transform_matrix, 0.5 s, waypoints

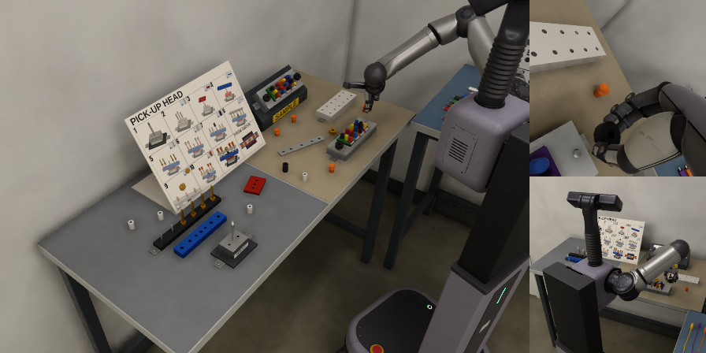R 501 -130 934, 0 0 -100, 57 -82 0, 18, tips 13 23 104, 20 54 105, 4 54 106, -9 36 47. Base. Camera -399 1012 1833, 60 -46 -65, -61 -79 0
matrix: 0.824 0.566 -0.001 0.501 0.566 -0.824 0.001 -0.130 0.000 -0.002 -1.000 0.934; gripper: 0.018; thumb: 0.013 0.023 0.104; index: 0.020 0.054 0.105; middle: 0.004 0.054 0.106; ring: -0.009 0.036 0.047
base: 0.000 0.000 0.000

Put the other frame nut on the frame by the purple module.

matrix: 0.816 0.578 0.002 0.492 0.578 -0.816 -0.001 -0.121 0.001 0.002 -1.000 0.908; gripper: 0.003; thumb: 0.015 0.044 0.097; index: 0.018 0.042 0.101; middle: 0.004 0.044 0.101
